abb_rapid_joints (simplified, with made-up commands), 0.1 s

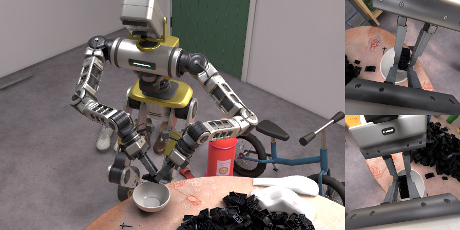R joints 72 -9 -59 60 -113 64 -54, 533 209 118, 21 67 -71, 88 19 44, 24. L joints 46 53 -33 99 -98 71 -59, 536 232 102, 44 -51 -73, -89 -17 -42, 24. Torso joints 260. Camera 1634 645 1210, -77 -26 -58, -33 95 1
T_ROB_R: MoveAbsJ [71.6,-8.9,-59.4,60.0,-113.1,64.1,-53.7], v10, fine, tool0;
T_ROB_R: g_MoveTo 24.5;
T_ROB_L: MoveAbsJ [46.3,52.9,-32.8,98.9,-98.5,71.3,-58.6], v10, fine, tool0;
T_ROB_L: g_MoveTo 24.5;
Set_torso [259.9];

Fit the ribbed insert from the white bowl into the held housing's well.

T_ROB_R: MoveAbsJ [70.8,-8.2,-58.8,61.2,-112.9,63.3,-53.0], v50, fine, tool0;
T_ROB_L: g_MoveTo 0.0;
